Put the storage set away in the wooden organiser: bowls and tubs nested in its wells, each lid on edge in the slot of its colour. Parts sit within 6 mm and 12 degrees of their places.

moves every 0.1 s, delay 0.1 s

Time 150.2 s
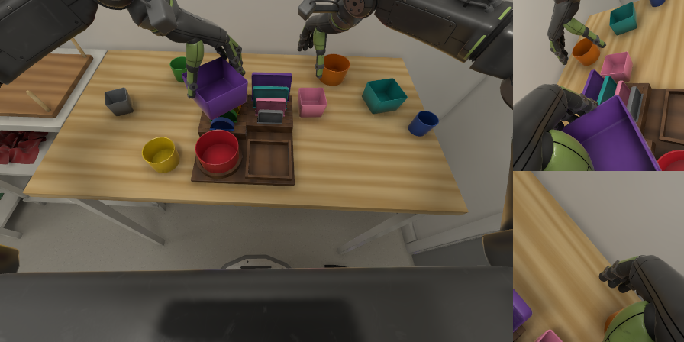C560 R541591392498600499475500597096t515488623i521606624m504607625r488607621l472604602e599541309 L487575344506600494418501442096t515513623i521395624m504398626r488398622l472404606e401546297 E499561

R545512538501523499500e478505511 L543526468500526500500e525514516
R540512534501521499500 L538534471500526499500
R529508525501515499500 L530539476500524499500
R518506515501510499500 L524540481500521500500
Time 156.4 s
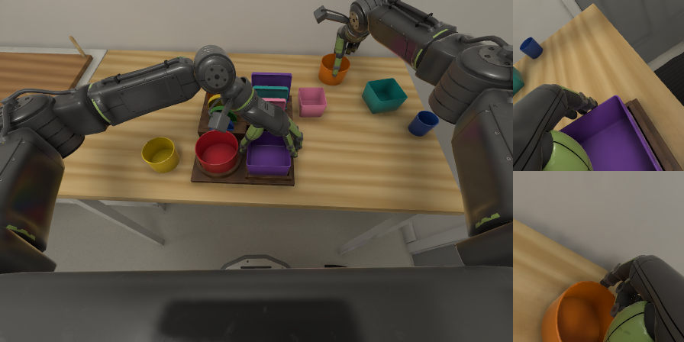C560 R565609414500600501518499598062t515494624i515597625m506544574r490540566l479539560e583551315 L513607325500600491400501504096t515516621i521393624m504390623r488390619l472393600e419565305 E499561

Rt500519502i500483503
Rt501517502m500500497r500500497l501500497
Ri501481502m501500497r500500497l501500497
Rm501500497r500500497 L499494499
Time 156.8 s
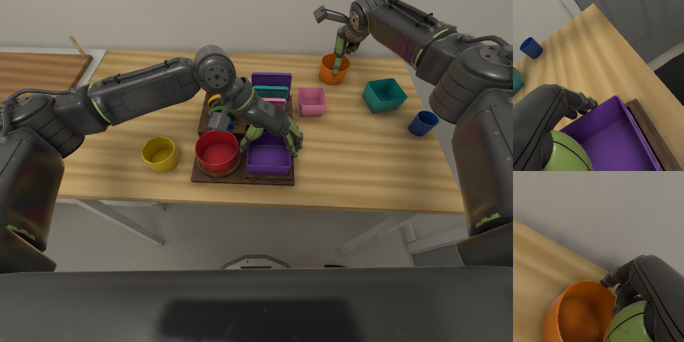C560 R565609414500600501518499598059t515497625i515598626m506544571r490540563l479539557e583550316 L513607325500600491400501504096t515516621i521393624m504390623r488390619l472392600e419565305 E499561

Rt501518501m500500497r500500497l500500498 L499485498501500499500t500501500i500499500m500501501l500501501
Rm500500497r500500497l500500498 L488476498502501499500t500492504i500506502m500505502r500504502l500507504e490486499
L472469498502501500500
Rt500518502i500483502m500500497r500501497l500501498 L455474499502501500500t500496502m500505501r500504502l500504503
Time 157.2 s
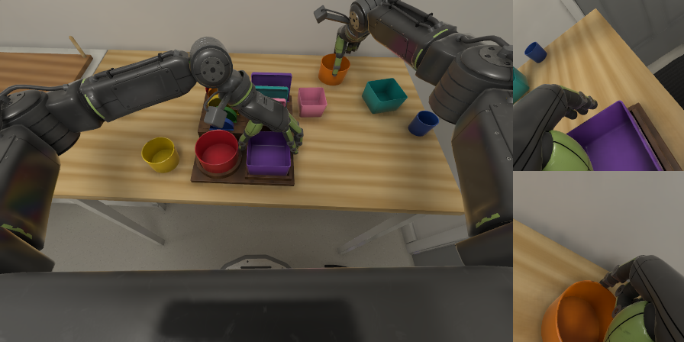C560 R565609414500600501518499598059t515496625i515597626m506544568r490540560l479539554e583551315 L511602325501600493400501504096t515515621i521394624m504391624r488390620l472394601e417562305 E499561

L442486500502501500500t500497501m500505500r500504501
Rm500500497 L434497501r500505500
L433502502501501500500t500493502i500503501m500500501l500501501e458497464
Rm500501498r499501499l500501499 L433503503t500498500i501500500m500501500e462495463
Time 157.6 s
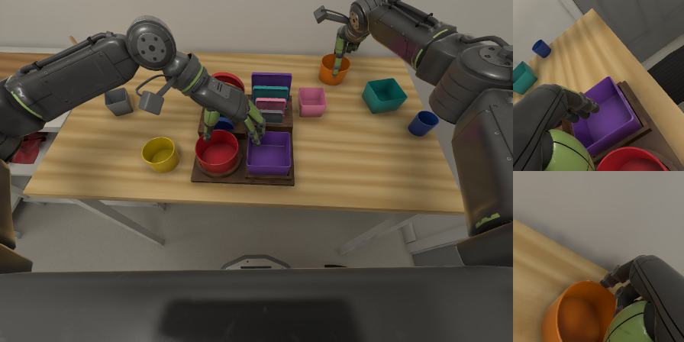C560 R565609414500600501518499598059t515496625i515597626m506544564r490541557l479540552e584551316 L489595325501600495400501505096t515509624i521399625m504398625r488396622l472399604e400559294 E499561

L434503503501500501500i500499500e467495463
L437504502502500501500i500499499e473495465
Rr500502499l500501500 L440505502
L452505502501501500500
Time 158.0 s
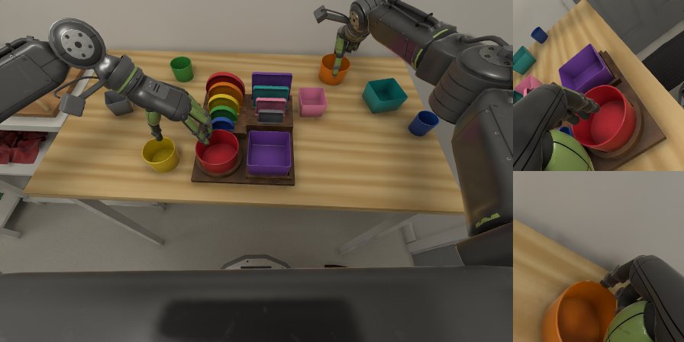C560 R565609414500600501518499598060t515496625i515597626m506545563r490541556l478541551e584551316 L457597327501600498400501506092t515507624i521399626m504399625r488398621l472399604e383556274 E499561

L468504501501501500500i500499500
R500499499500500501500 L484502500
L495500499501500501500
R501499498 L500499499
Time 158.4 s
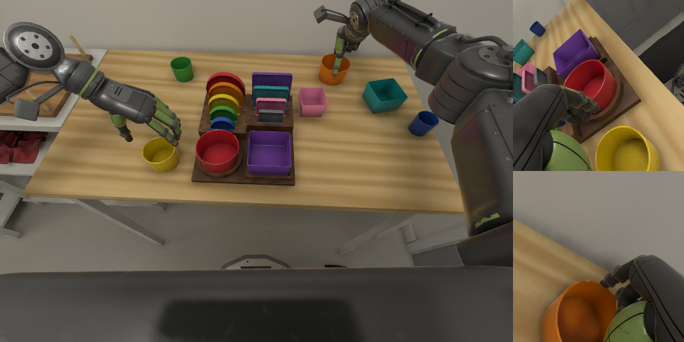C560 R565609414499600501518499598060t515496625i515597626m506545563r490543556l478542551e584551316 L445599327501600499400501507093t515507624i521398625m504399625r488398621l472399604e381556269 E499561

L501499499
hold
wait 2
L502499499
hold
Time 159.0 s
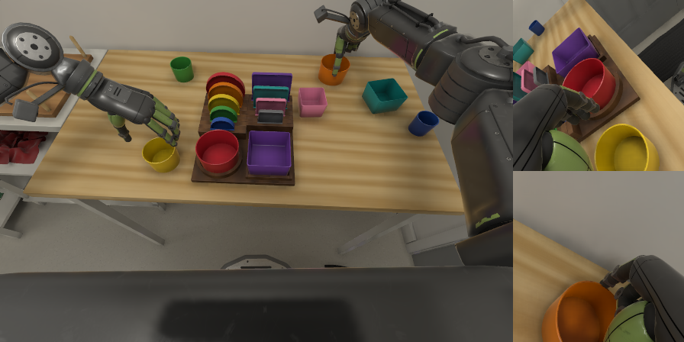C560 R565609414499600501518500598060t515496625i515597626m506545563r490543556l478542551e584551316 L444599327501600500400501507093t515507624i521398625m504399625r488398621l472399604e380556269 E499561

L502499499
hold
hold
R500491498
R498482496
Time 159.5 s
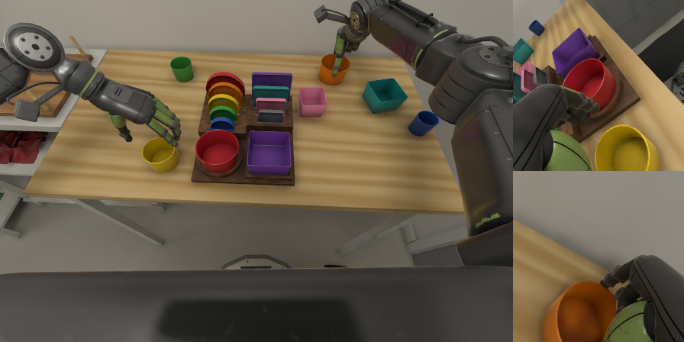C560 R565609414499600501518500598060t515496625i515597626m506545563r490543556l478542551e584551316 L445599327501600500400501507093t515507624i521398625m504399625r488398621l472399604e380556269 E499561

R491470490
R483462482e514476495 Le501502501
R474457475500499500500e515473494
R468457470500498500500e512474494
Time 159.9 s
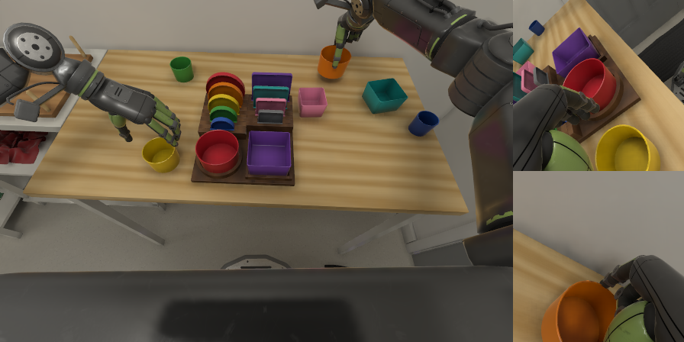C560 R561598410499600501518499598060t515496625i515597626m506545563r490543556l478542551e589544314 L445599327501600500400501507093t515507624i521398625m504399625r488398621l472399604e380556269 E499561

R463461466499498500500e507477495
R461464464499498500500e503479496
R458471462499497500500e499483498
R456477460500497500500e496484499
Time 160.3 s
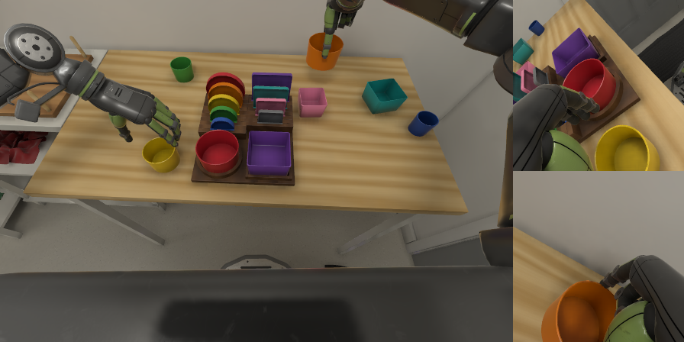C560 R546581396500600501516499599060t515496625i515597626m506545563r490543556l478542551e593534312 L445599327501600500400501507093t515507624i521398625m504399625r488398621l472399604e380556269 E499561

R455485458500497500500
R454491457499497500500
R453495456499497500500 L501499499
R454499457499497500500e480491506
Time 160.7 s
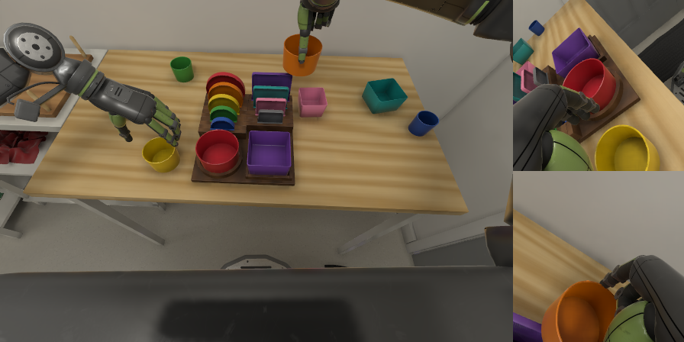C560 R527574379500600501511499599060t515496625i515597626m506545563r490543556l478542551e591528312 L445599327501600500400501507093t515507624i521398625m504399625r488398621l472399604e381556270 E499561

R455503456
R456506456500498500500
R457509456500497500500
R458511456499497500500
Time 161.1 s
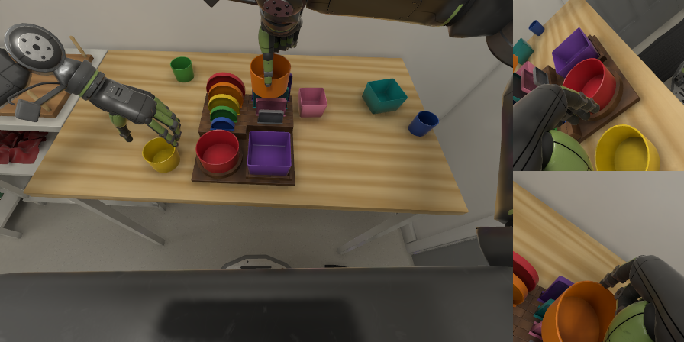C560 R508576360500600501508499600060t515496625i515597626m506545563r490543556l478542551e582525314 L445599327501600500400501507093t515507624i521398625m504399625r488398621l472399604e381556270 E499561

R459514455499497500500e464501507
R461516456e462502506
R464517459500498500500e461504504
R468517462
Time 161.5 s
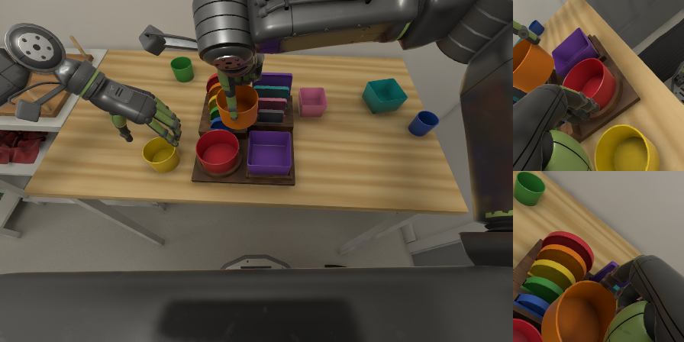C560 R491582341501600501504499600060t515496625i515597626m506545563r490543556l478542551e567526317 L445600327501600500400501507093t515507624i521398625m504399625r488398621l472399604e381556270 E499561

R478512472
R487506483500499500500
R494503492
hold
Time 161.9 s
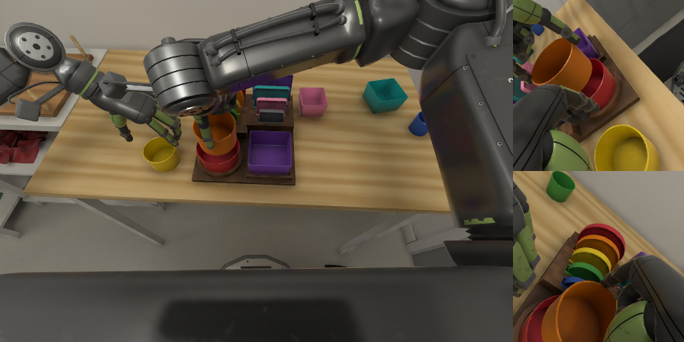C560 R480587328501600501503499600060t515496625i515597626m506545563r490543556l478542551e555528318 L445599327501600500400501507093t515507624i521398625m504399625r488398621l472399604e381556270 E499561

hold
hold
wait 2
R502498499
R503498499
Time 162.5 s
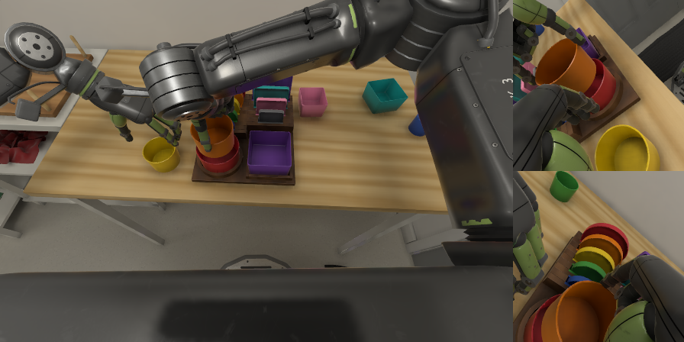C560 R479588328501600501502499600060t515496625i515597626m506545563r490543556l478542551e554528318 L445599327501600500400501507093t515507624i521398625m504399625r488398621l472399604e381556270 E499561

hold
hold
hold
R501503499
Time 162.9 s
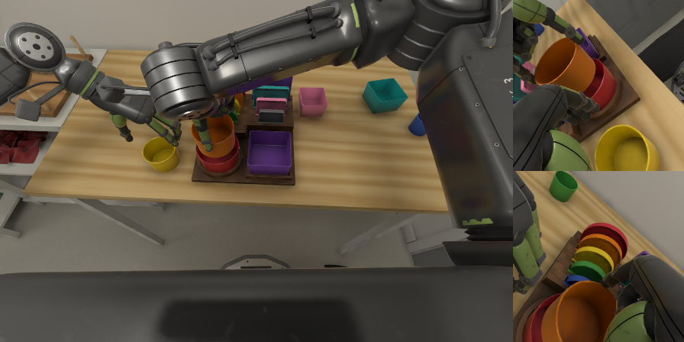C560 R480588328501600501502499600060t515496625i515597626m506545563r490543556l478542551e555528318 L445599327501600500400501507093t515507624i521398625m504399625r488398621l472399604e381556270 E499561

R501508499500500501500
R501516499
R501522499
R501525499t501519502
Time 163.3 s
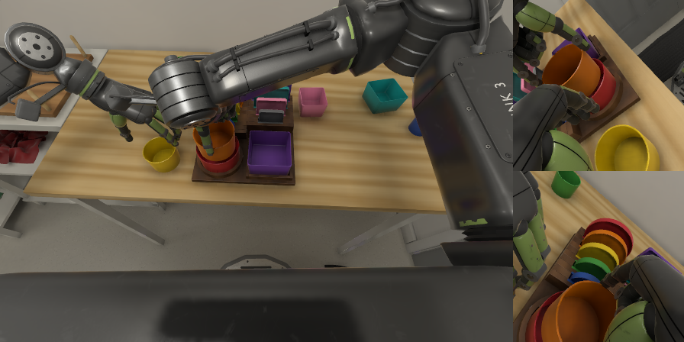C560 R480593328500600501502499600060t515496625i515597626m506545563r490543556l478542551e555531318 L445599327501600500400501507093t515507624i521398625m504399625r488398621l472399604e381556270 E499561

R501524499
R501517499e497509501
R501510499t501514502i500487502e497502500
R501504499t500505501i500496501e498501500
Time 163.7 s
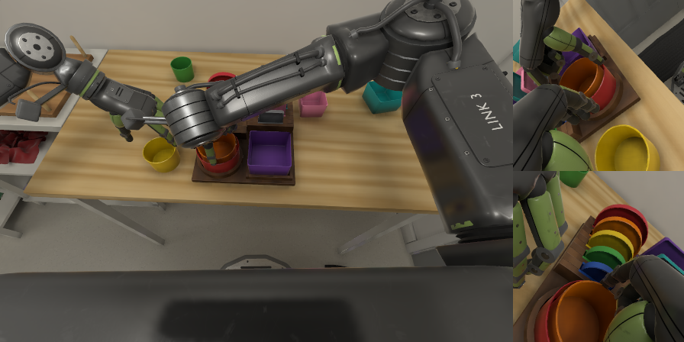C560 R480602328500600501502499600060t515496625i515597626m506545563r490543556l478542551e554537319 L445600327501600500400501507093t515507624i521398625m504399625r488398621l472399604e381557270 E499561

Rt500499500i500501500
Rt500497500i500503500
Rt500495499i500503499
hold
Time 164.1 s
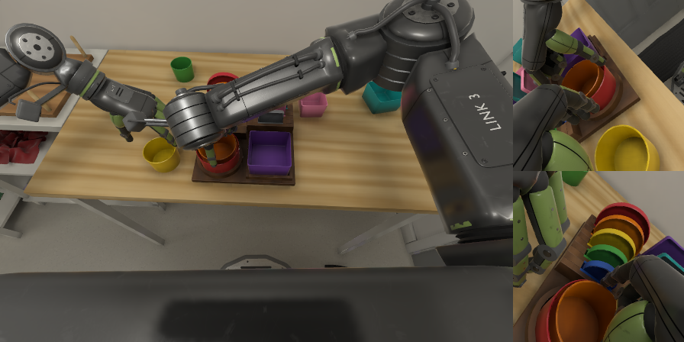C560 R480603328500600501502499600064t515494625i515601625m506545563r490543556l478542551e553537319 L445600327501600500400501507093t515507624i521398625m504399625r488398621l472399604e381557270 E499561

hold
Ri500504499
hold
hold
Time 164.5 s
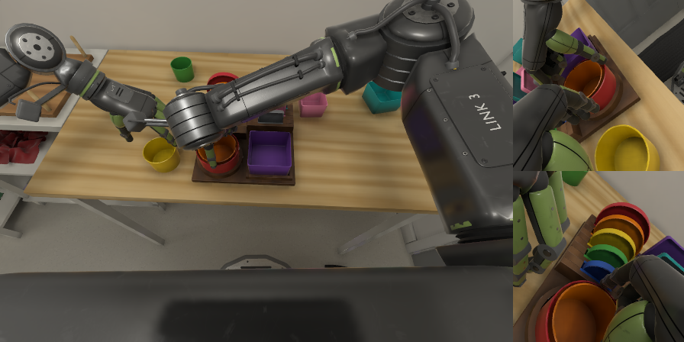C560 R480603328500600501502499600066t515491624i515600626m506545563r490543556l478542551e554537319 L445600327501600500400501507093t515507624i521398625m504399625r488398621l472399604e381556270 E499561

hold
hold
Rt501499500
hold
hold
Rt500501500
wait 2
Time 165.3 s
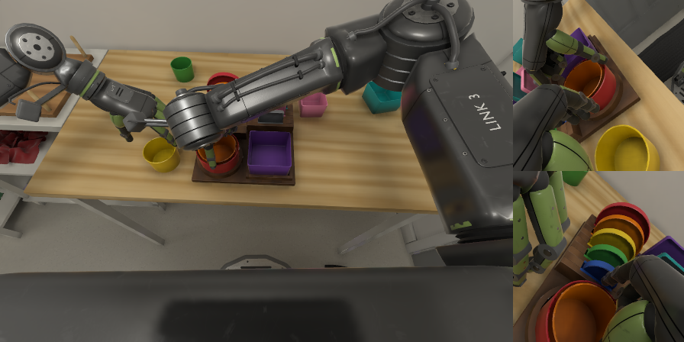C560 R480603328500600501502499600069t515490624i515602625m506545563r490543556l478542551e553537319 L445599327501600500400501507093t515507624i521398625m504399625r488398621l472399604e381556270 E499561

R503492499
R507485501t500499500m500499502r500499501l500499501
R521479506500499500500i501502500m500499506r500499502l500500503
R536478511500498500500m500498507r500498506l500499504
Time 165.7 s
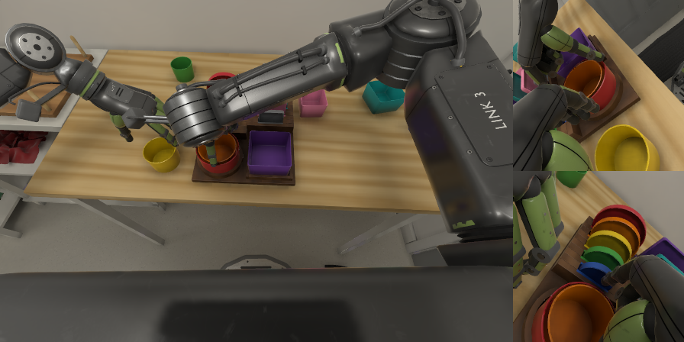C560 R481600328500600501502499600068t515491624i515602625m506545563r490543556l478542551e555535319 L445600327501600500400501507093t515507624i521398625m504399625r488398621l472399604e381556270 E499561

R549483516500497500500t500498499i500502499m500499507r500499504l501497504e554489495
R556488519500497500500m500500506r500497504l501498505e560491490
R558492520500497500500t500499500r500498503e562495485
R557494521500497500500r500499503e562498480
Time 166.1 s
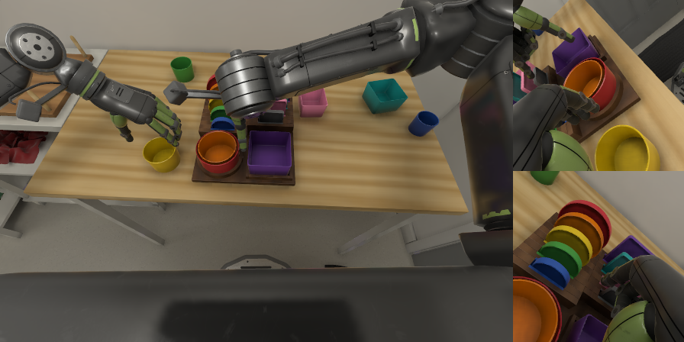C560 R500593335500600501498499600068t515489623i515601625m506543571r490540561l478539556e577530317 L445599327501600500400501507093t515507624i521398625m504399625r488398621l472399604e381556270 E499561

R557496523500496500500m500500501l500500502e557503476
R556498523500496500500r500500502e555504472
R557499524500496501500r500501502e549505469
R557500524500496500500e542506469
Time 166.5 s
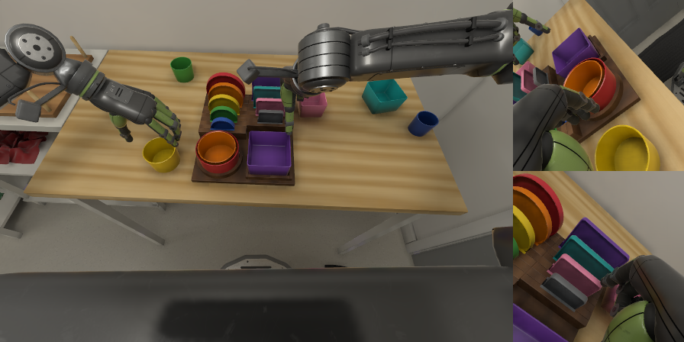C560 R524592346500600501493499600068t515489623i515600625m506543574r490539564l478539559e602531307 L445600327501600500400501507093t515507624i521398625m504399625r488398621l472399604e381557270 E499561

R557500524500496500500e537507469
R556501525500496500500e531507471
R556503525500496500500e525509474
R556504526500497500500e519507478
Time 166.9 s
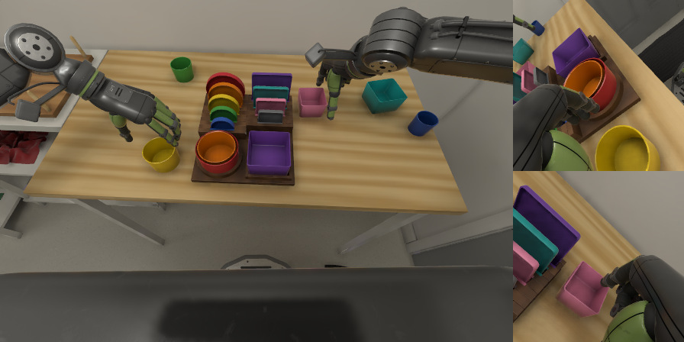C560 R547592358499600501487499599068t515489623i515600625m506543574r490540566l478539560e618534294 L445599327501600500400501507093t515507624i521398625m504399625r488398621l472399604e380557270 E499561

R556505526500497500500 Le500498501
R555505526500497500500
R555506525500497500500
R555507525
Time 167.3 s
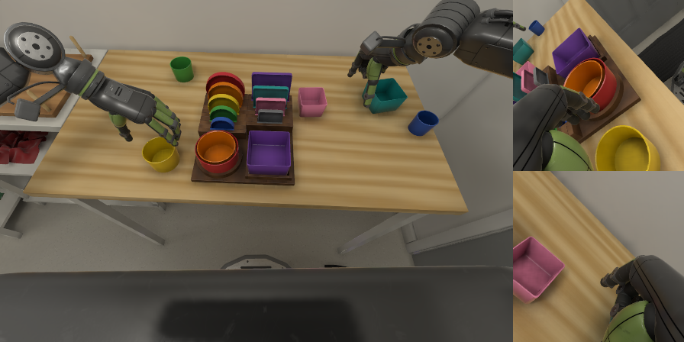C560 R571595370499600500482500598068t515489623i515600625m506543574r490540566l478539560e625536286 L445599327500600500400500507093t515507624i521398625m504399625r488398621l472399604e380556270 E499561

R551507524501498500500
R546505521501498500500
R533503515501498499500
R520502509
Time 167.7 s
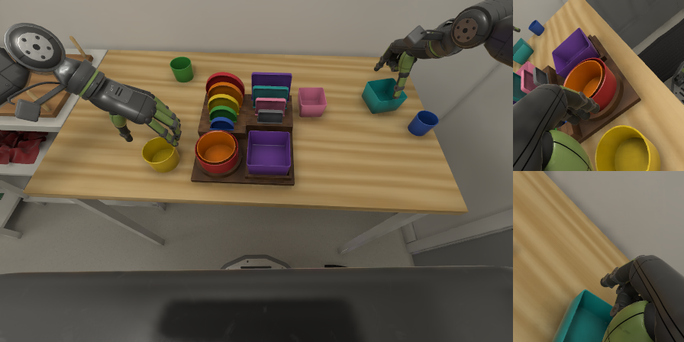C560 R593598381498600500479500598068t515489623i515600625m506543574r490540566l478539560e626540286 L445599327500600500400500507093t515507624i521398625m504399625r488398621l472399604e380556270 E499561

R509500503
hold
hold
hold
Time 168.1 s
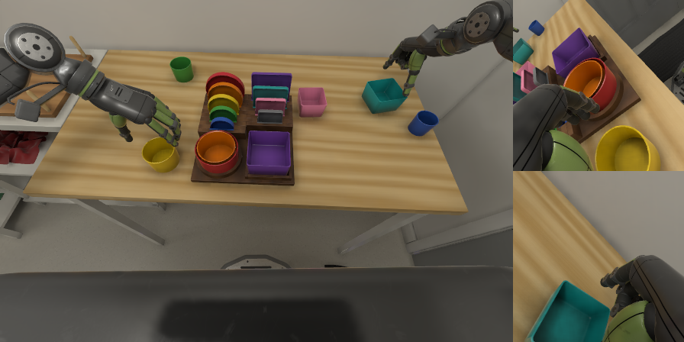C560 R599599384498600500478499598068t515489623i515600625m506543574r490540566l478539560e625541287 L445599327500600500400500507093t515507624i521398625m504399625r488398621l472399604e380556270 E499561

hold
hold
R499499499
R498499499
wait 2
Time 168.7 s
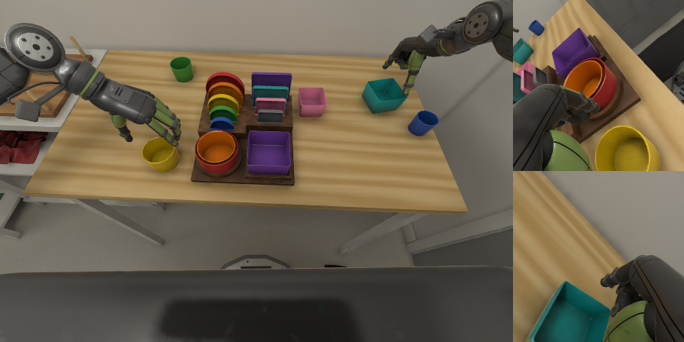C560 R598599384499600500478499598068t515489623i515600625m506543574r490540566l478539560e625541287 L445599327500600500400500507093t515507624i521398625m504399625r488398621l472399604e380556270 E499561

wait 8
R500503500
R500509500
R500515500e497503505
R500518500500499500500
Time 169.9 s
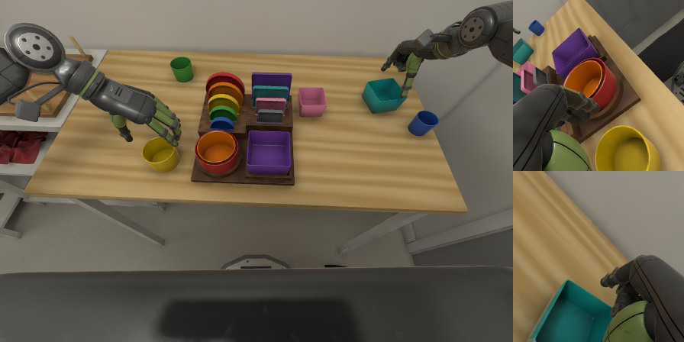C560 R598602384499600500478499598068t515489623i515600625m506543574r490540566l478539560e625542287 L445599327500600500400500507093t515507624i521398625m504399625r488398621l472399604e380556270 E499561

R500516500
R500512499t500509501i500496500
R500505499t500515501i500490500
R500502499
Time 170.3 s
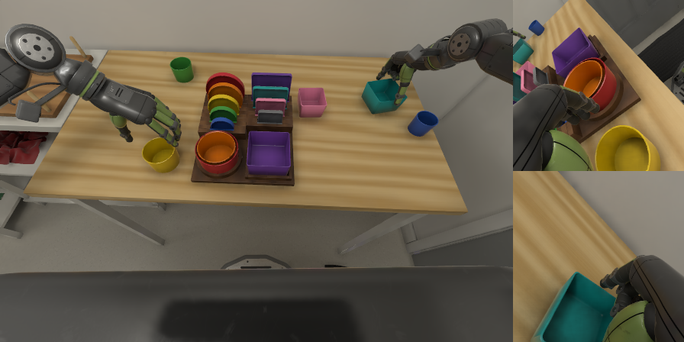C560 R598609384499600500477500597062t515493624i515597626m506543574r490540566l478539560e624544288 L445600327500600500400500507093t515507624i521398625m504399625r488398621l472399604e380556270 E499561

Rt500502501i500501500
Rt500508502i500494502m500500498r500500498l501500498
Rt500514502i501485503m500500497r500500497
Rt500515502i501482503m500500497l501501497
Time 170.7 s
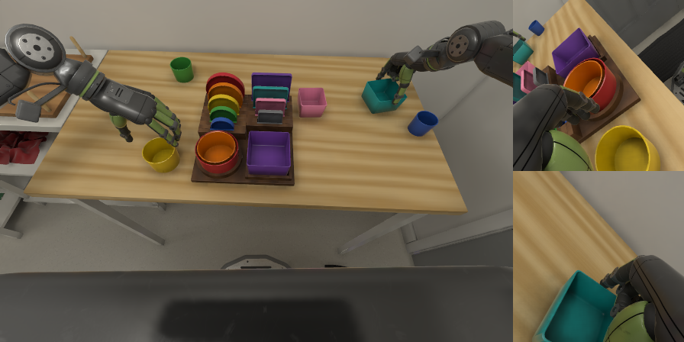C560 R598609385499600500478499597058t515497625i515597626m506543573r490540565l479539559e624545288 L445600327500600500400500507093t515507624i521398625m504399625r488398621l472399604e380556270 E499561

R500498498t500516502i501485502m500500497r500500497
R498493497t500518502i500487502m500500497r500500497l501500497
R495485495500498500500m500500497r500500497l500500498
R484475489500494500500i500489501m500500497r500500497l500500498
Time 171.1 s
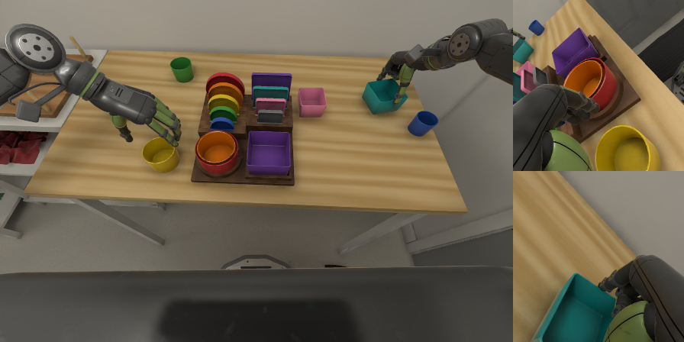C560 R598607384499600500477499597058t515495625i515593627m506543569r490540561l479540556e624544288 L445600327500600500400500507093t515507624i521398625m504399625r488398621l472399604e380556270 E499561

R472470482500490500500t501519502m500500497r500500497l500500498
R459472474500485500500
R453477469500482500500m500500497r500501498l500501498e504490493
R449482467500480500500
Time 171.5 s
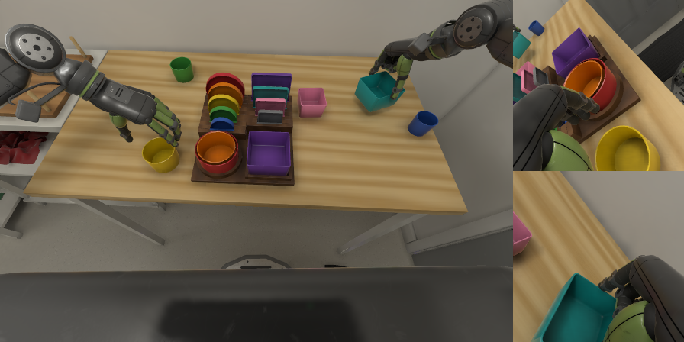C560 R585596375499600500461499592058t515496625i515594627m506543566r491540558l479540553e627541284 L445600327500600500400500507093t515507624i521398625m504399625r488398621l472399604e380556270 E499561

R448485467500479500500
R447488467500478500500m500501499r499501499l500501499
R447489467499478501500
R447491466499478501500e493495510
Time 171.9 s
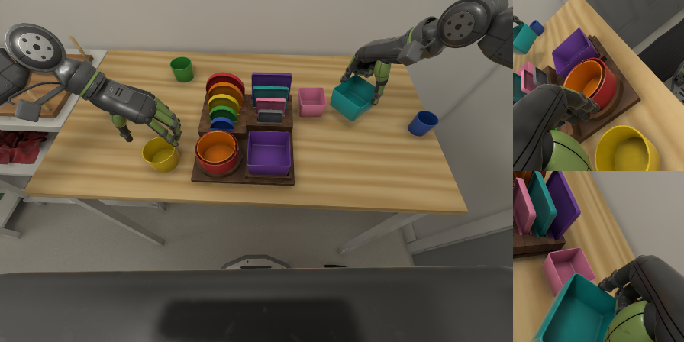C560 R563590361499600501434499575058t515496625i515594627m506544563r490541557l478541552e627538283 L445599327500600500400501507093t515507624i521398625m504399625r488398621l472399604e380556270 E499561

R447492466500478500500m500501499r500502499e491495513
R447493466500477500500e487494517
R448495466499476501500
R448497466500475501500
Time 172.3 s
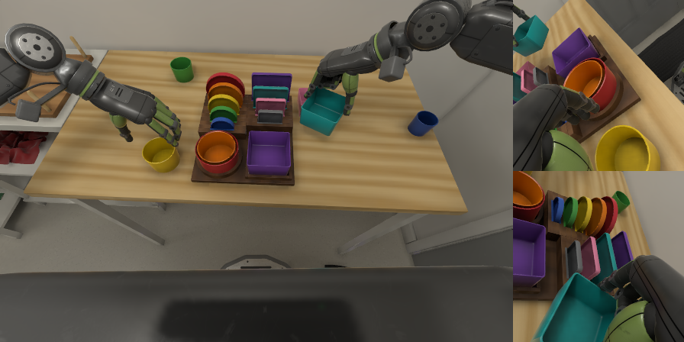C560 R540587346499600500413499549059t515496625i515594627m506545562r490543556l478542551e624536288 L445599327500600500400500507093t515507624i521398625m504399625r488398621l472399604e380556270 E499561

R448497467500475500500
R451499469500476500500
R457501473500479501500e474499524
R469501479499484501500
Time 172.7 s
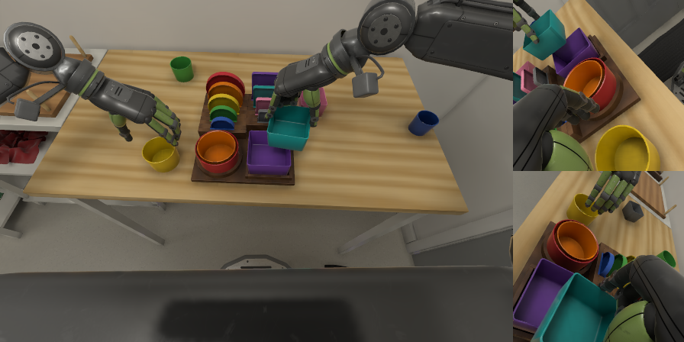C560 R519587332499600500401499515059t515496625i515594627m506545562r490543556l478542551e614536299 L445599327501600500400501507093t515507624i521398625m504399625r488398621l472399604e380556270 E499561

R481500487500489501500
R491500493
hold
hold
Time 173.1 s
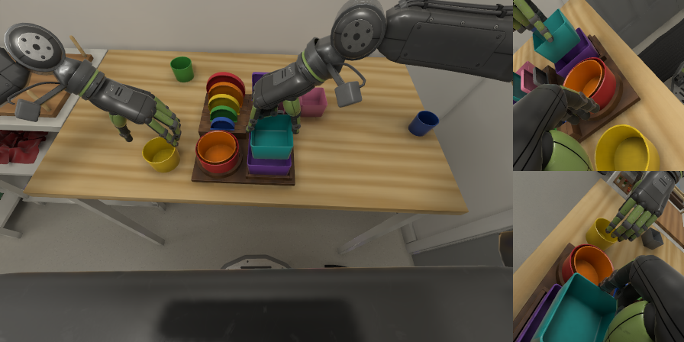C560 R511587327499600499400499501059t515496625i515594627m506545562r490543556l478542551e608536304 L445599327501600500400501507093t515507624i521398625m504399625r488398621l472399604e381556270 E499561

hold
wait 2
R502499499
hold
R502499499
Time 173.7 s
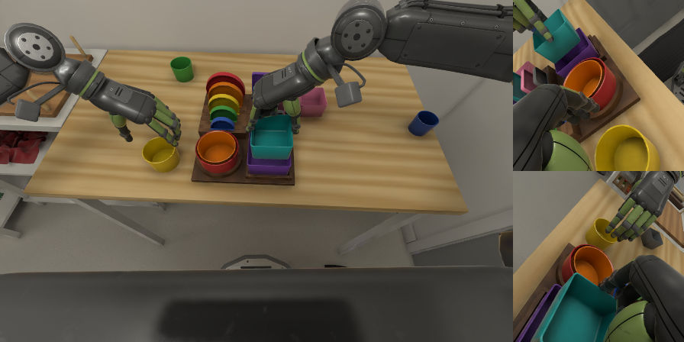C560 R512587327498600499400498502059t515496625i515594627m506545562r490543556l478542551e608536304 L445599327501600500400501507093t515507624i521398625m504399625r488398621l472399604e380556270 E499561

hold
hold
hold
R500503499
R499508500499500500500
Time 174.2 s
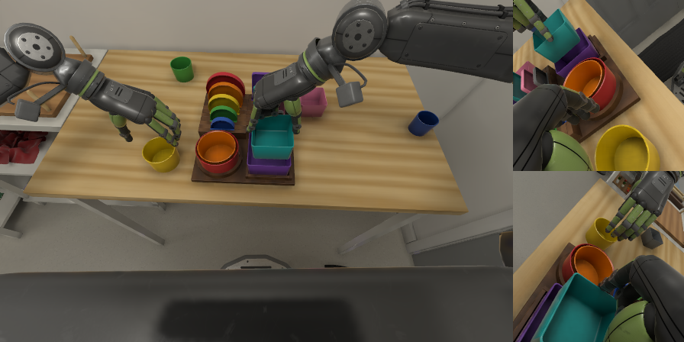C560 R512588327498600499400498502059t515496625i515594627m506545562r490543556l478542551e608536304 L445599327501600500400501507093t515507624i521398625m504399625r488398621l472399604e380556270 E499561

R499516500499500501500
R500522500
R501525499
R501523498
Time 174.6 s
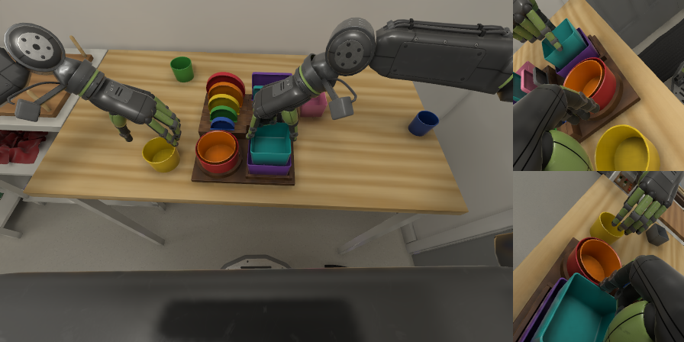C560 R511596328498600498400498502059t515496625i515594627m506545562r490543556l478542551e608540304 L445599327501600500400501507093t515507624i521398625m504399625r488398621l472399604e380556270 E499561

R501517498t502519502l500500499
R501510499t502514502i500492501
R500504500t500505501i500497501l501500500
Rt499499500i500501500l500500501
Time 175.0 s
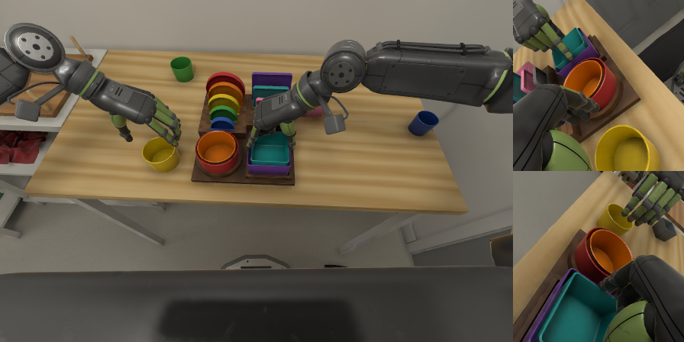C560 R511602328497600498400497502059t516495625i515594627m506545562r490543556l478542551e608544305 L445599327501600500400501507093t515507624i521398625m504399625r488398621l472399604e380556270 E499561

Rt499499500i500502500
hold
hold
hold
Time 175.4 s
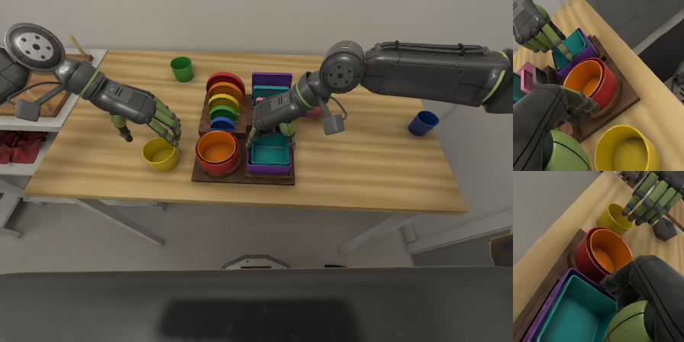C560 R511603328498600498400498502061t516493625i515594627m506545562r490543556l478542552e607545305 L445599327501600500400501507093t515507624i521398625m504399625r488398621l472399604e380556270 E499561

R502492499500501500500i500500499e501494499
R503484500500503500500t500502500i500504499m500498512r500497510l501497508e502489498
R507477503500511501500t500504501i500504499e506483494
R511475507500519501500t500510502i500498500m500499507r500498506l501499504e511484490
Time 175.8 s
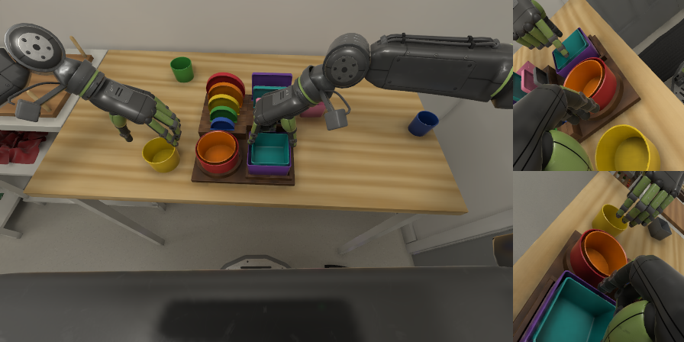C560 R512598328498600498400498505059t516495625i515593627m506543568r490541561l478539555e608541304 L445599327501600500400501507093t515507624i521398625m504399625r488398621l472399604e380555270 E499561

R516478514501525500500t500501500i500505499m500501503r500500503l501500502e513484488
R520487518500528499500t500506500i500499500m500500499r500500499l501501500e510485489
R523491522500529500500t500510501i500494501m500500497r500500497l500501498
R525492526500529500500t500514501i500488501r500500497l501500497
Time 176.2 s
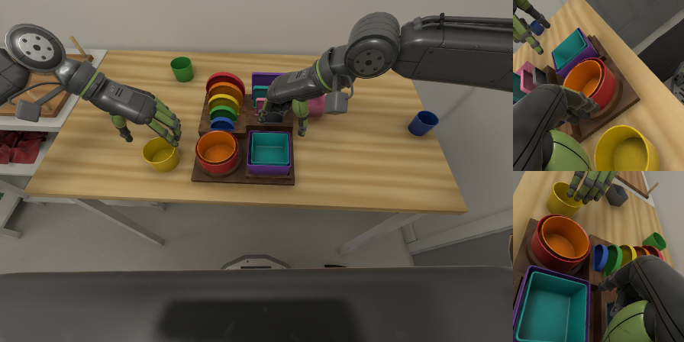C560 R519591335497600500409498542052t516501626i515592627m506543573r490540565l479539559e613535300 L445599327501600500400501507093t515507624i521398625m504399625r488398621l472399604e380556270 E499561

R526495528500529500500t500495499i500509498m500500502r500500502l500499501
R527497531500529500500t500496499i500507499m500500502r500500502l500499502
R526500533500530500500t500486498i500512497m500500504r500500502
R525504535500530499500r500500501l500500501
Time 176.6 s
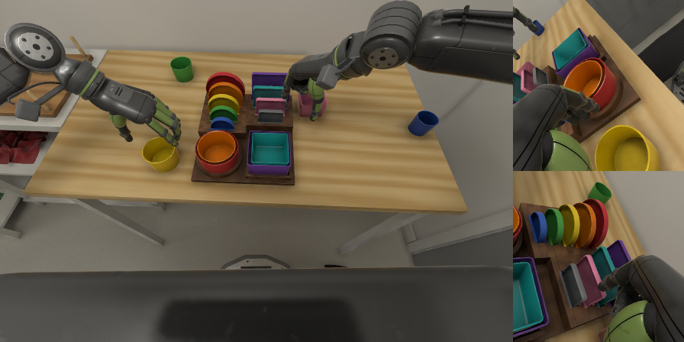C560 R530589349497600500435498576051t516503626i515594627m506543573r490540565l479539559e616533296 L445599327501600500400501507093t515507624i521398625m504399625r488398621l472399604e380556270 E499561

R523510538499529499500i500504498e490500510
R522513540499528500500e485502514
R520514539500527500500e484505515
R516515535500524499500e482506516
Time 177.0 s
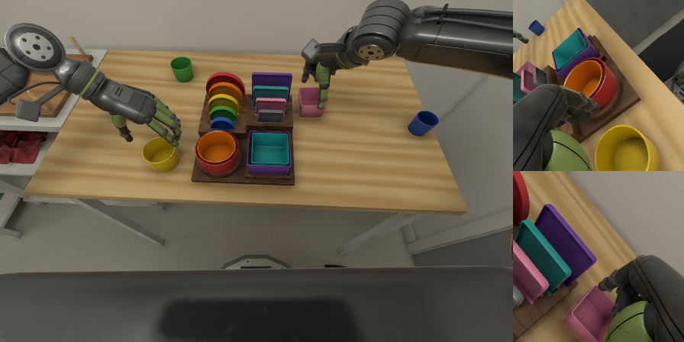C560 R539594366498600500473500596058t516496625i515594627m506543574r490540566l479539559e613534300 L445599327501600500400501507093t515507624i521398625m504399625r488398621l472399604e380556270 E499561

R511512526500517499500
R507508516501511500500
R504504507501506500500
hold
